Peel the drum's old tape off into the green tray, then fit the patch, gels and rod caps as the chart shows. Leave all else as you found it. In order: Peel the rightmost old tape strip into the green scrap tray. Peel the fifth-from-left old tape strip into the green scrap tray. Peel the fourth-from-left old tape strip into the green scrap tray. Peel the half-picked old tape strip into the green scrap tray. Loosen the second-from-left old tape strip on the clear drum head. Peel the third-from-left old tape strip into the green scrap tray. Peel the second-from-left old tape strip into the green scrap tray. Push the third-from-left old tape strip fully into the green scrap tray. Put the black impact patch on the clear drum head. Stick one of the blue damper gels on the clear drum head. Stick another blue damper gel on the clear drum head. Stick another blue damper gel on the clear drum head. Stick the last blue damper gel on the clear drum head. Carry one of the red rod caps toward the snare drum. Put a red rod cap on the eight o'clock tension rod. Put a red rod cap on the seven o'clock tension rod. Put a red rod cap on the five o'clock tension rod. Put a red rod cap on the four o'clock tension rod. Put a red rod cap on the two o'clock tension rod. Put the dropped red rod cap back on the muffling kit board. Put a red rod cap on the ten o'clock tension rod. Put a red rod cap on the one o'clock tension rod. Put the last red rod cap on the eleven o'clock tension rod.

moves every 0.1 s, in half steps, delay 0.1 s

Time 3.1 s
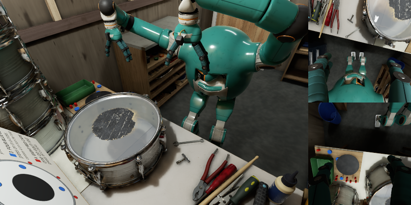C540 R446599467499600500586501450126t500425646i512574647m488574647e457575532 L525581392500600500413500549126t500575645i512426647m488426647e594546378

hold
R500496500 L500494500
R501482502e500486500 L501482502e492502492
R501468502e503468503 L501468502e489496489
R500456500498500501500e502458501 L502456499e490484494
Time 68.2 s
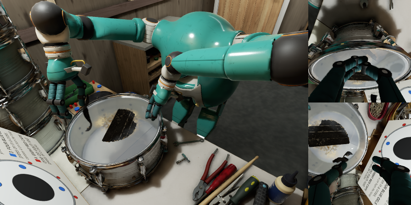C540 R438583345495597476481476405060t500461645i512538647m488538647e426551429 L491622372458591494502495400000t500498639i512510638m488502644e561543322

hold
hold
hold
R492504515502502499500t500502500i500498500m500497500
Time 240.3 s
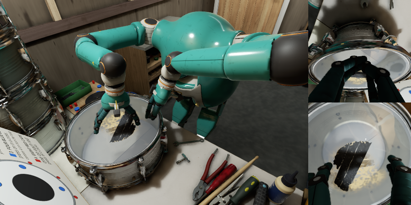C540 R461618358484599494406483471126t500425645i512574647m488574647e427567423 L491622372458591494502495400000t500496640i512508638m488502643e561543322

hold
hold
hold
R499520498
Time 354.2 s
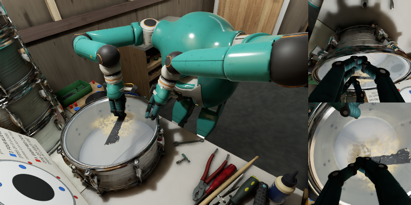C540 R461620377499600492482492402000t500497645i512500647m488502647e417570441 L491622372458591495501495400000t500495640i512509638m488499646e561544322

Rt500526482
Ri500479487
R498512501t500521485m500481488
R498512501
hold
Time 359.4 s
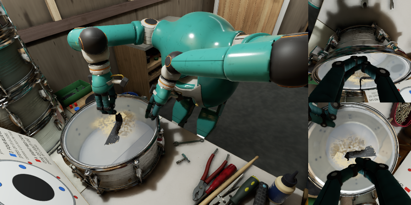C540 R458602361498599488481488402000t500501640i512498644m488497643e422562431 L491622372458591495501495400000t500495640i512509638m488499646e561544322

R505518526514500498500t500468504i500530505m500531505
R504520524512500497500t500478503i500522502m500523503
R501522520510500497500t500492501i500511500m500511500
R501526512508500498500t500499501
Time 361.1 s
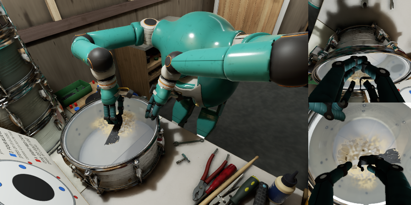C540 R460617369500600500481500402031t500476645i512523646m488524647e420569433 L491622372458591495501495400000t500495640i512509638m488499646e561544322

Rt500505500i500495500m500495500
Rt500505500m500495500
Rt500505500i500496500m500495500
Rt500505500i500495500m500495500
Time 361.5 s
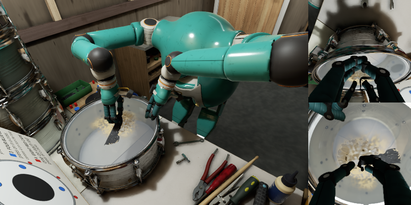C540 R460617369500600500481500402021t500481645i512519646m488519646e420569433 L491622372458591495501495400000t500495640i512509638m488499646e561544322

Rt500505500m500495500
Rt500505500i500495500m500495500
Rt500505500i500495500m500495500
Rt500505500i500495500m500495500
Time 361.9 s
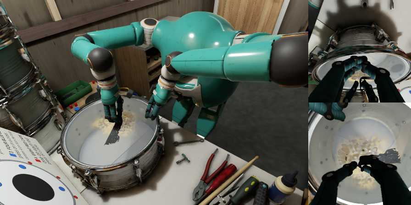C540 R460617369500600500481500402010t500487645i512514646m488513647e420569433 L491622372458591495501495400000t500495640i512509638m488499646e561544322

Rt500505500i500495500m500495500
Rt500505500i500495500m500495500
Rt500505500i500495500m500495500
Rt500505500i500495500m500495500
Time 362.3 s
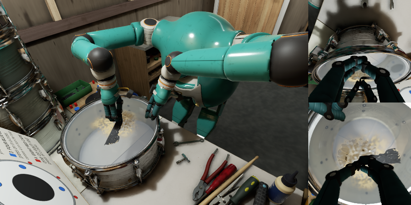C540 R460617369500600500481500402000t500493646i512508647m488507647e420569433 L491622372458591495501495400000t500495640i512509638m488499646e561544322

Rt500505500i500495500m500494500
Ri500494499m500494499
Rt500507497i500494498m500493497
Rt500520489i500485493m500484492
Rt500529481i500477487m500476486
Rt500532478i500475485m500474484
Rm500474485
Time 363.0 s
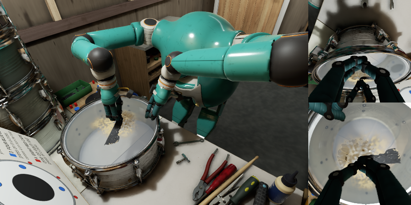C540 R460617369500600500481500402000t500497646i512503647m488503647e420569433 L491622372458591495501495400000t500495640i512509638m488499646e561544322

hold
hold
hold
Rm500476486
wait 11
R497494490498500501500
R495488483
R494484479496500501500
R497484480496500501500
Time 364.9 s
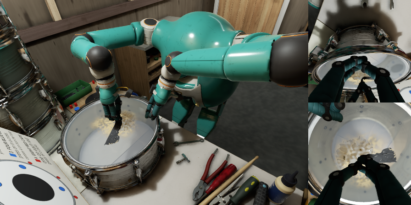C540 R459615367500600499481499402000t500497646i512503646m488503647e421568432 L491622372458591495501495400000t500495640i512509638m488499646e561544322

R495482481496500501500
R495484481496500501500
R494484479496500501500
R494484479496500499500
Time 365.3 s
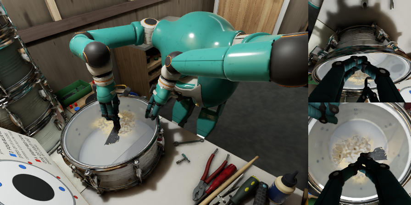C540 R459611363499600495481495402000t500497646i512503646m488503647e422566431 L491622372458591495501495400000t500495640i512509638m488499646e561544322

R494482479496500499500
R496480478494500502500
R496478476494500502500
R493478475494500502500
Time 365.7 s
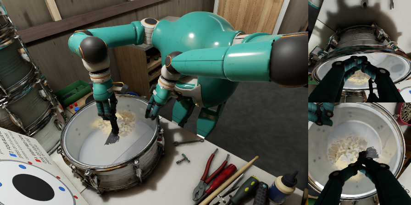C540 R458606358498600491481491402000t500497646i512503646m488503647e424564429 L491622372458591495501495400000t500495640i512509638m488499646e561544322

R493478475494500502500
R493478475494500502500
R493478475494500500500
R493476475494500500500
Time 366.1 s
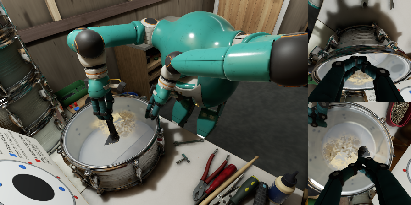C540 R457601354497599487481487403000t500497646i512503646m488503647e425562427 L491622372458591495501495400000t500495640i512509638m488499646e561544322

R493476475494500502500i500477487
R494476477494500502500
R492476479494500502500
R491474482494500502500
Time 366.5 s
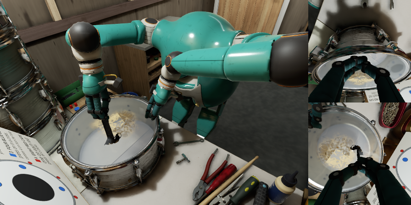C540 R455595349496598482481482403000t500497646i512503646m488503647e427559425 L491622372458591495501495400000t500495640i512509638m488499646e561544322

R489470484494500502500
R487466489494500500500
R484464494496500499500
R484466500496500501500
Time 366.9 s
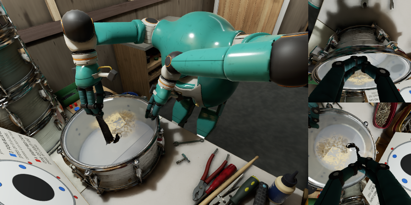C540 R453588347496598478481478404000t500497646i512503646m488503647e428556425 L491622372458591495501495400000t500495640i512509638m488499646e561544322

R484468502
R485472504498500501500
R490484501
hold
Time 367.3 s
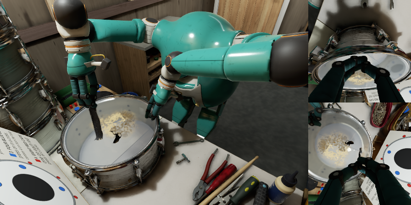C540 R450581348496597476482476405000t500497646i512503646m488503647e427553427 L491622372458591495501495400000t500495640i512509638m488499646e561544322

hold
hold
hold
hold
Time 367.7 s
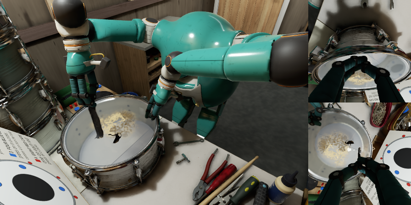C540 R450581348496597476482476405000t500497646i512503646m488502647e427553427 L491622372458591495501495400000t500495640i512509638m488499646e561544322

R497502497
hold
hold
hold
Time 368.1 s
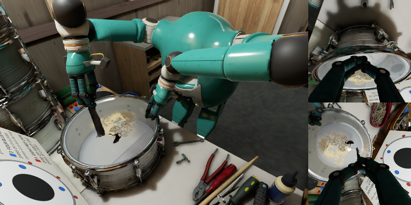C540 R450581348496597476482476405000t500497646i512502646m488502647e427553427 L491622372458591495501495400000t500495640i512509638m488499646e561544322

hold
hold
hold
hold
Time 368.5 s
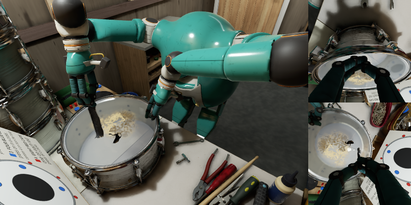C540 R450581348496597476482476405000t500497646i512502646m488502647e427553427 L491622372458591495501495400000t500495640i512509638m488499646e561544322

hold
hold
hold
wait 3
R489504513502504499500e490492517
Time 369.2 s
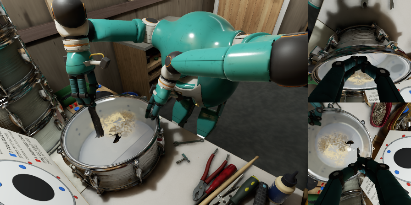C540 R450581348496597476482476405000t500497646i512502646m488502647e427553427 L491622372458591495501495400000t500495640i512509638m488499646e561544322

R478504533504508499500e480494532
R463504560506512498500
R450508582510516497500
R440510597512520497500e458496588
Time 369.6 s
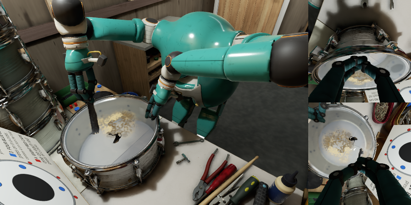C540 R446581356495598479476478405000t500497646i512502646m488502647e423552433 L491622372458591495501495400000t500495640i512509638m488499646e561544322

R435510609512522497500e462488604
R432510614511522495500t500529480e468492610
R431510612513522494500e477498604
R429512613515522494500e485500604
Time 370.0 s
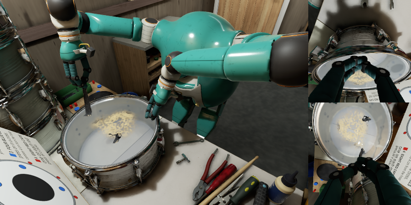C540 R432583380495599487461486409000t500497646i512502646m488502647e415551455 L491622372458591495501495400000t500495640i512509638m488499646e561544322

R428512609513524494500
R424516608512524492500
R420520603511522493500
R412524597507514496500
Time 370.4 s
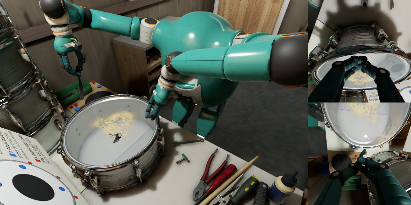C540 R417586405498600496445496416000t500497646i512502646m488502647e413552479 L491622372458591495501495400000t500495640i512509638m488499646e561544322

R405530591504506499500
R401534583
R397538578
R394542575
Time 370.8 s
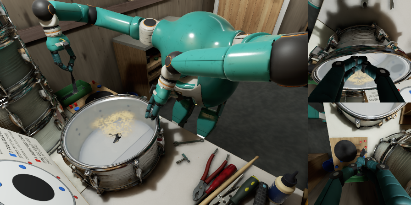C540 R397592426501600499440500420000t500497645i512502646m488502647e416553497 L491622372458591495501495400000t500495640i512509638m488499646e561544322

R394542573
R393542571
R395542570
R402540564
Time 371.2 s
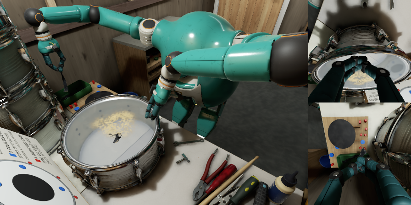C540 R374601444501600499440500420000t500498645i512502646m488502647e418555503 L491622372458591495501495400000t500495640i512509638m488499646e561544322

R415536554e491508482
R436528540
R457516524
R478510510
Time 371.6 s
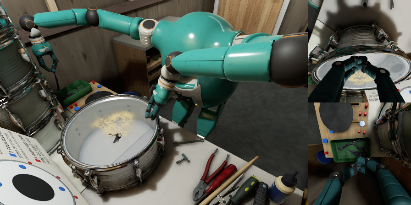C540 R356608457501600499440500420000t500498645i512502646m488502647e417557500 L491622372458591495501495400000t500495640i512509638m488499646e561544322

R492504500
hold
hold
hold
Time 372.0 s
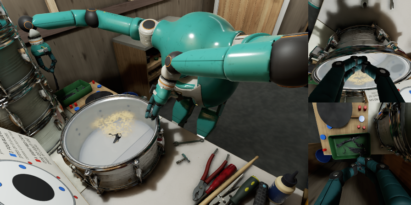C540 R354609459501600500440500420000t500498645i512502646m488502647e416558499 L491622372458591495501495400000t500495640i512509638m488499646e561544322

hold
hold
hold
hold
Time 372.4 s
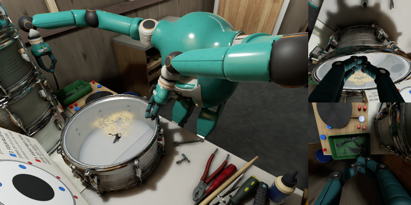C540 R354609459500600500440500420000t500498645i512502646m488502647e416558499 L491622372458591495501495400000t500495640i512509638m488499646e561544322

hold
hold
hold
hold
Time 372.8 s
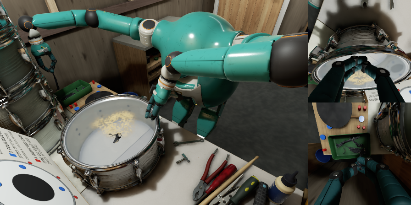C540 R354609459500600500440500420000t500498645i512502646m488502647e416558499 L491622372458591495501495400000t500495640i512509638m488499646e561544322

hold
hold
hold
R496518495
R495538495
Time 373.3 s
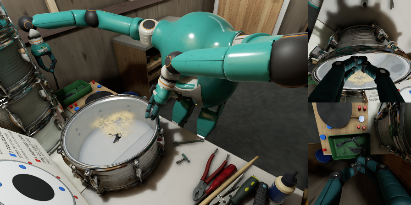C540 R354609459500600500440500420000t500498645i512502646m488502647e416558499 L491622372458591495501495400000t500495640i512509638m488499646e561544322

R492558494
R492568494
R497564497
R501554502i500479487
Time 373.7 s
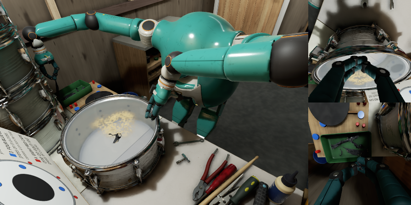C540 R353622458501600500440500420000t500498645i512502646m488502647e415561498 L491622372458591495501495400000t500495640i512509638m488499646e561544322

R504546507502500499500t500517488i500489492m500487492
R507542509506498498500t500494497i500508498m500508498
R507540511507498496500t500479500i500519500m500518499
R507542511507498496500t500478501i500520501m500525501
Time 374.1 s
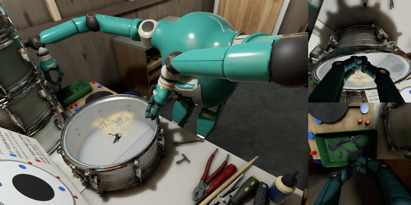C540 R354633461502600503441504420000t500493643i512506644m488507645e415564499 L491622372458591495501495400000t500495640i512509638m488499646e561544322

R507538511505498496500t500474503i500524503m500523502
R509534510505498496500t500489501i500512501m500511501
R507528509503498497500t500496500i500505500m500502500
R507528509503500497500t500501500
